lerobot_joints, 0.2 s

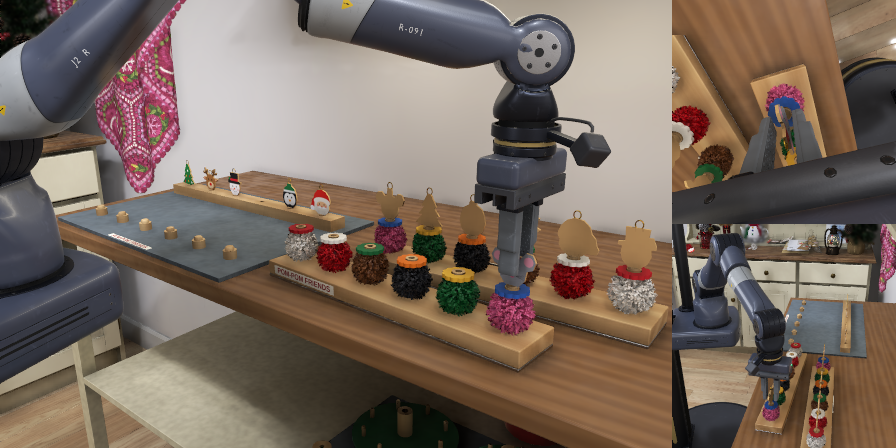R joints 71 62 44 0 75 -142, 264 -587 111, 0 1 -100, -94 33 1, 20. Torso joints 518. Base. Camera -386 -686 348, 86 42 -29, 43 -90 -3
{"j1.pos": 70.8, "j2.pos": 61.7, "j3.pos": 43.5, "j4.pos": 0.1, "j5.pos": 75.3, "j6.pos": -141.5, "grip.pos": 18, "t1.pos": 517.6, "forward.pos": 0.0, "left.pos": 0.0, "turn_left.pos": 0.0}

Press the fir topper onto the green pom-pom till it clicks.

{"j1.pos": 70.8, "j2.pos": 59.5, "j3.pos": 41.6, "j4.pos": 0.1, "j5.pos": 79.6, "j6.pos": -141.5, "grip.pos": 18, "t1.pos": 517.6, "forward.pos": -0.1, "left.pos": -0.1, "turn_left.pos": 0.0}
